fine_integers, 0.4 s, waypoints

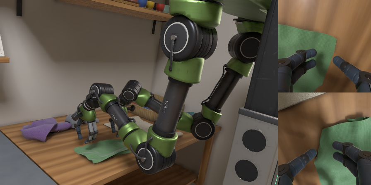R 499 34 57, 0 0 -100, -99 14 0, 30, tips 0 -24 145, 12 23 147, -12 23 147. L 522 204 58, 0 0 -100, 99 16 0, 31, tips 0 25 146, 12 -24 147, -12 -23 146. Base. Camera -288 831 533, 63 -74 -23, -73 -67 13
49920,3429,5744,-20603,23682,6,3033,0,-2427,14549,1151,2311,14695,-1152,2321,14672,52185,20448,5766,20385,23870,10,3101,0,2475,14573,1151,-2361,14673,-1152,-2311,14637,0,0,0

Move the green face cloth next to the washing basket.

48614,3611,1920,-20606,23671,9,2967,0,-2451,14586,1151,2299,14701,-1152,2274,14704,51837,21269,1954,20278,23962,3,3094,0,2466,14577,1152,-2348,14678,-1151,-2298,14642,3,10,2
